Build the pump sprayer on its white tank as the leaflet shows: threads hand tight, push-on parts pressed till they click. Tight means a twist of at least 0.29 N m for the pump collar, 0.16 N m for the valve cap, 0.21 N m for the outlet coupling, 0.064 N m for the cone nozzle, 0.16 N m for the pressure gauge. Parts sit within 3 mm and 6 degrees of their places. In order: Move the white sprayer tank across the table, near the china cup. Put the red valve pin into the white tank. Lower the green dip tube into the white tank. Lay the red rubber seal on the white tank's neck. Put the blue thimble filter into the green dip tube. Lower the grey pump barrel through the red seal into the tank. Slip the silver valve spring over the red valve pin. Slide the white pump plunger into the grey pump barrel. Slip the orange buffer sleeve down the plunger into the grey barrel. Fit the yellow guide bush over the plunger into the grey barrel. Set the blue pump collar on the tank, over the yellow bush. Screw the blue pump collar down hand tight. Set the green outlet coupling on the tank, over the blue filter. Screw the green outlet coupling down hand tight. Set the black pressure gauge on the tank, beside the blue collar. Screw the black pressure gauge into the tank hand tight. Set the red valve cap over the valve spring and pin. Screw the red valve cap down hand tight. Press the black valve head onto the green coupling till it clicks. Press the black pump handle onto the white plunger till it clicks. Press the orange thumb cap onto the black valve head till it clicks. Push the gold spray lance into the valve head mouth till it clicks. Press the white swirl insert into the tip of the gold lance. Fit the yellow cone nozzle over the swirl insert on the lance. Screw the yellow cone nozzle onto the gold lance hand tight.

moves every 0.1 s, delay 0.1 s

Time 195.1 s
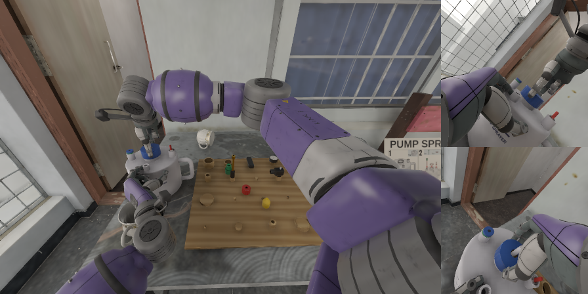C531 R437565360499600500464500593055t514510624i524580625m506581625r490543556e522520331 L444576341507513599598520490041t515492625i515415625m506456575r490460566e430582228 E452531

Rt504535492
R499499499499502500500
R500500499499512500500t505535492e490496497
R500500500500523500500
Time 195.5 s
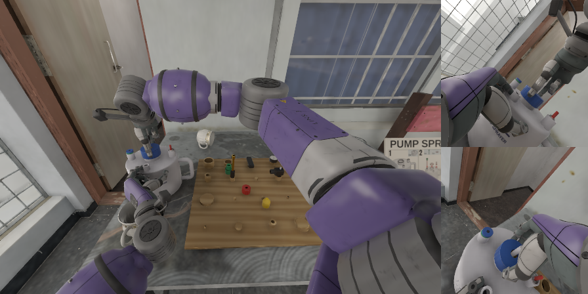C531 R437565360500600500467500594055t514511624i524580625m506581625r490543555e521519331 L444576341507513599598520490041t515492625i515415625m506456575r490460566e430581227 E452531

R499499500500519500500t505534493m500482496
hold
Rt505532494i499483498m500483496
R500500499
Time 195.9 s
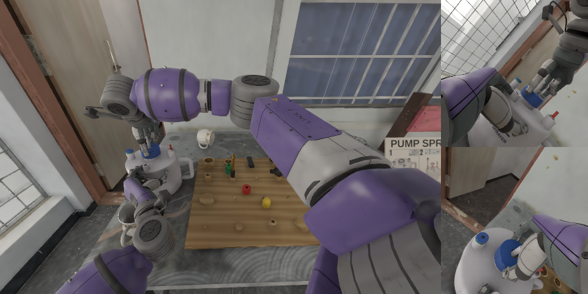C531 R437565360500600500490500599055t514511624i524580625m506581625r490543555e516518329 L444575341507513599598520490042t515492625i515414625m506456575r490460566e430581227 E452531

Rt505531494i498484498m499484496
Rt503524496i498488498m499487497
Rt501509499i499495499m500495499
R500500500500501499500t500499500i501500500m501500500
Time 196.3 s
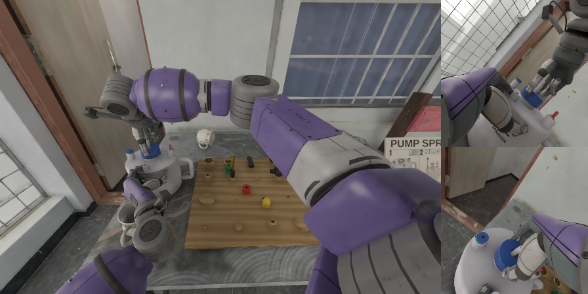C531 R437565360500600500490500599055t515510624i524580625m506581625r490543555e516518330 L444575341507513599598520490042t515492625i515414625m506456575r490460566e430581227 E452531

Rt500499500i501501500m501501500
R499500500499500500500t500499500i500502500m500502500
Rt500499500i500502500m500502500
R500500500500500500500t500495500i500504500m500504500r500499501
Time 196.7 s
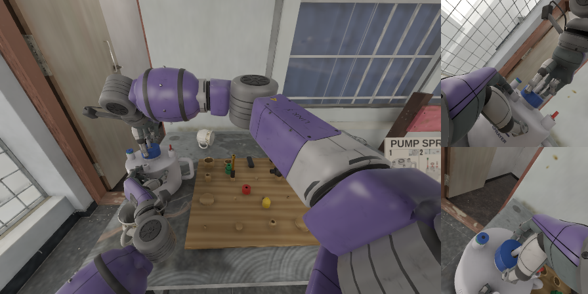C531 R437565360500600500490500599060t514508624i524583625m506584626r490543555e515518329 L444575341507513599598520490041t515492625i515414625m506456575r490460566e430581228 E452531

Rt501493500i500508500m500508500r500498505
Rt501495500i499506500m500506500r500497506
Rt500499500m500503500r500498507
Rt500501500r500499506
